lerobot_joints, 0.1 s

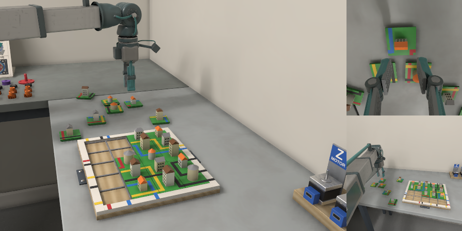R joints -15 92 142 142 0 -92 14, 768 195 78, 0 0 -100, 1 -100 0, 36. Torso joints 594. Base. Camera 522 -851 404, 34 86 -38, 93 -35 2
{"j1.pos": -15.3, "j2.pos": 91.7, "j3.pos": 142.2, "j4.pos": 142.2, "j5.pos": -0.1, "j6.pos": -91.6, "j7.pos": 14.5, "grip.pos": 37, "t1.pos": 593.7, "forward.pos": 0.0, "left.pos": 0.0, "turn_left.pos": 0.0}

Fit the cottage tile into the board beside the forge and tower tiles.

{"j1.pos": -15.5, "j2.pos": 91.3, "j3.pos": 143.3, "j4.pos": 143.4, "j5.pos": 0.1, "j6.pos": -91.2, "j7.pos": 14.8, "grip.pos": 37, "t1.pos": 593.7, "forward.pos": -0.2, "left.pos": 0.0, "turn_left.pos": 0.0}
